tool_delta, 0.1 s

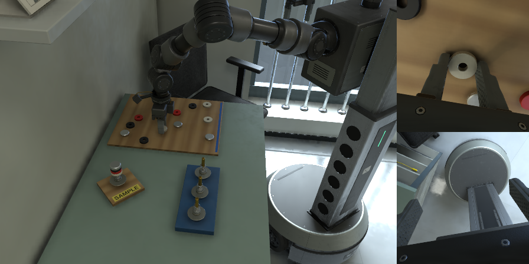R 419 541 1392, 0 100 0, 85 0 53, 110. L -115 812 1009, 0 100 0, 11 0 99, 34. Base. Camera 1616, 2 64 77, 100 -2 0

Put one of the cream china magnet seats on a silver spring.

R500500500 L490478483500500500494 B500500500
